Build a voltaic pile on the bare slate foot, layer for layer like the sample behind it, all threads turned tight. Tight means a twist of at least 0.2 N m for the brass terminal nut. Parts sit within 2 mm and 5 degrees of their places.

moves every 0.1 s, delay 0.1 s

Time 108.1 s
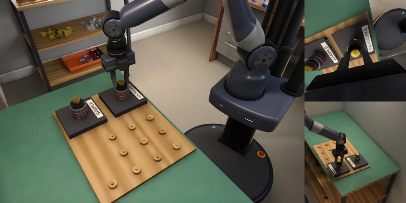C543 R471636428500600500573500568038e544534435

R501500500500444500500
R501499500499445500500
R501499500499445500500
R500500501500445501500
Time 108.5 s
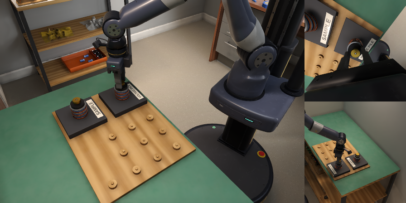C543 R471636428500600500509500600038e544534435

R500500501500445501500
R501499500500445500500
R501499500500445500500
R501499500500444500500
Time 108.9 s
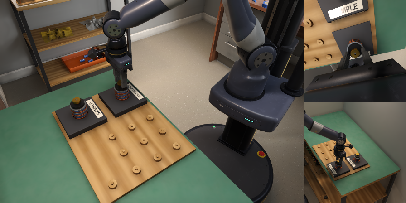C543 R471636428500600500432500574038e544534435

R501499500500444500500
R500500500499445500500
R500500500499445500500
R501500500500445500500
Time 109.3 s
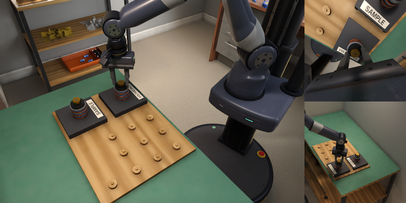C543 R471636428500600500400500499038e544534435

R501499500500445501500
R501499500500445501500
R500499501500444500500
R500500500500445500500
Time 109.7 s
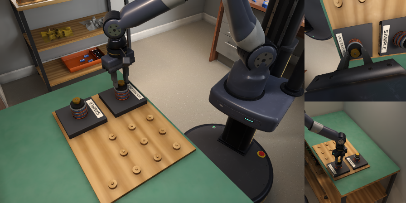C543 R471636428500600500434500425038e544534435

R501500500499449500500
R501499500499468500500
R501499501500489500500
hold
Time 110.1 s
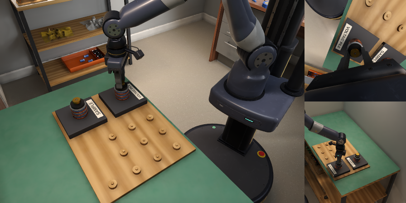C543 R471636428500600500487500401038e544534435

R500500500500500500475
hold
hold
R501499500
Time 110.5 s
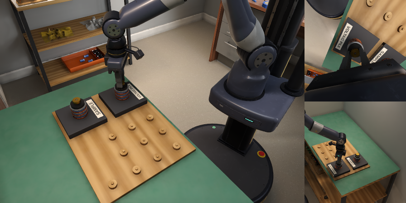C543 R471636428500600500488500401027e544534435

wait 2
R501499500500523500500
R501499500500547500500
R501499500500555500500
R501499500501554500500
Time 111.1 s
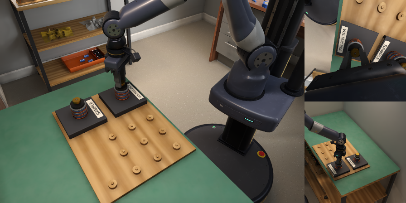C543 R471636428500600500446500416027e544534435

R501499500501556500500
R501499499500556500500
R501499499500556500500
R500499499500556499500
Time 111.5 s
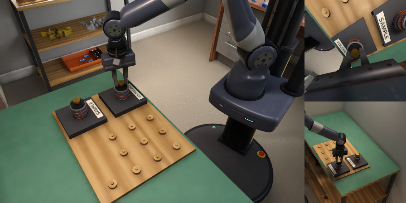C543 R471636428500600500404500473027e544534435

R500499499500555499500
R500499499500555500500
R500499499500555500500
R500499499500556500500
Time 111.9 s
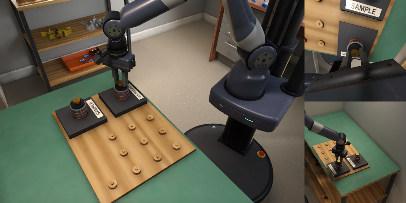C543 R472636428500600500415500553027e544534435

R500499499500556500500
R500499500500555500500
R500499500500554500500
R500499500501555500500
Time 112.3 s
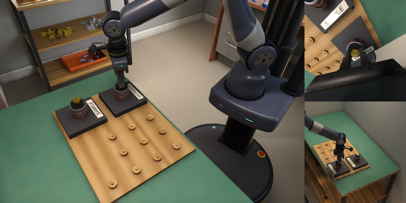C543 R472636428500600500483500598027e544534435

R500499500501556500500
R500499500501555500500
R500499500500556500500
R500499500500555500500
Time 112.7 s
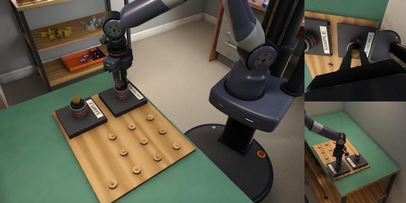C543 R472636428500600500561500579027e544534435

R500499500501555500500
R500499500501555500500
R500499501500555500500
R500499501500555500500
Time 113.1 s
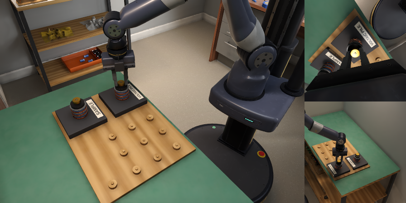C543 R471636428500600500600500508027e544534435

R500499501500556500500
R500499501500556500500
R501499500500556499500
R501499500500551499511
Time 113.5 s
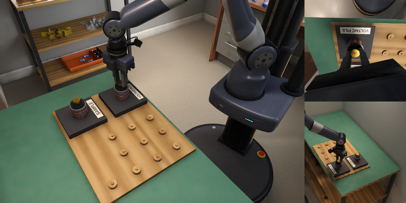C543 R471636428500600500573500431027e544534435

R501499500500532500500
R501499500500511500500
hold
R501500500500496500500
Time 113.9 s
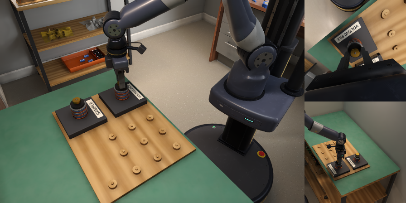C543 R471636428500600500531500405038e544534435

R501500500500477500500
R500500500500457500500
R500500500500448500500
R501499501500446500500
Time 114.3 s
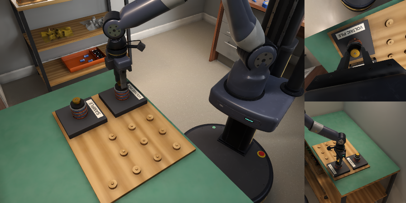C543 R471636428500600500560500420038e544534435

R501499501499446500500
R501499500499447500500
R500500500500447500500
R500500500500446501500
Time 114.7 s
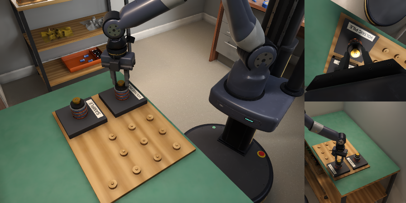C543 R471636428500600500599500489038e544534435

R501499500499446500500
R501499500499447500500
R500500500500446500500
R501500501500446500500
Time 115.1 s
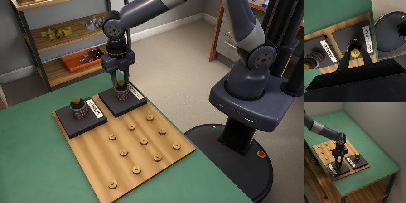C543 R471636428500600500570500571038e544534435

R501499500500446500500
R501499500499446500500
R500499500499447500500
R500500501500446501500
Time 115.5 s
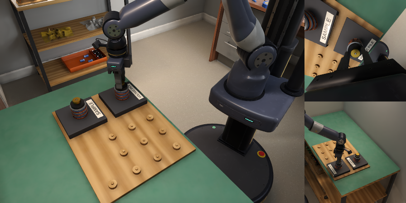C543 R471636428500600500506500600038e544534435

R501500500500447501500
R501499500500446500500
R501499500500446500500
R501500500500446500500
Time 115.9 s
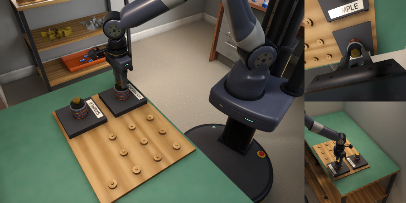C543 R471636428500600500432500573038e544534435

R501499500499446500500
R500499500499446500500
R500499501500447500500
R501500500500450501500
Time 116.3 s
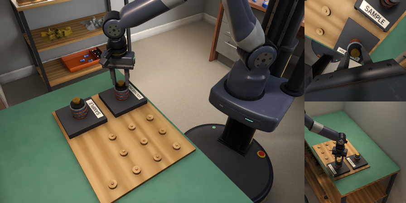C543 R471636428500600500400500491038e544534435

R501500500500469501500
R501499500500488500500
hold
R500500500500500500475
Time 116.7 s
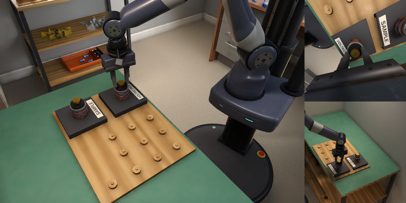C543 R471636428500600500411500454038e544534435

hold
hold
hold
hold
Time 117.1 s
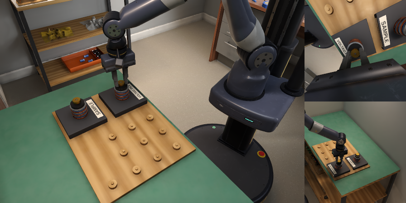C543 R472636428500600500411500454027e544534435

hold
R500499500500522500500
R500499500500544500500
R500499500500551500500
R500499500500552500500
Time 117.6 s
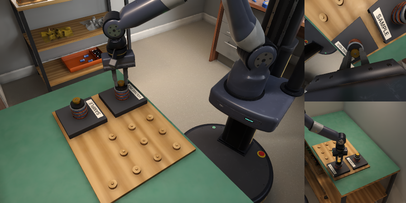C543 R471636428500600500401500484027e544534435

R500499500500552500500
R500499500501552500500
R500499500501552500500
R500499500500552500500
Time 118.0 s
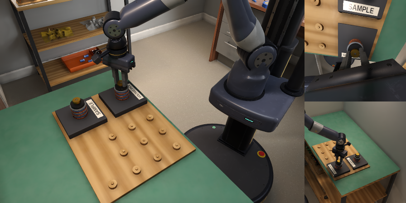C543 R471636428500600500419500558027e544534435

R500499500500551500500
R500499500500552500500
R501499500500553500500
R501499500500553500500
